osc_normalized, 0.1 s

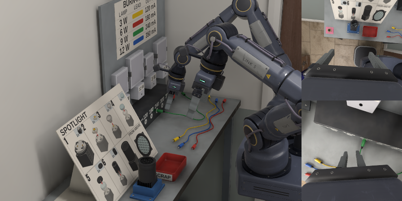R 540 -182 83, 25 10 -96, 36 -93 0, 26. L 236 343 341, 30 -1 -96, 0 -100 0, 110. Base. Camera -178 1613 926, 37 -84 -39, -92 -40 -2

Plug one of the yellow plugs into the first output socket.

[-0.090, 0.120, 0.019, -0.007, 0.006, 0.183, 0.53, 0.000, 0.000, 0.000, 0.000, 0.000, 0.000, -1.00, 0.000, 0.000, 0.000]
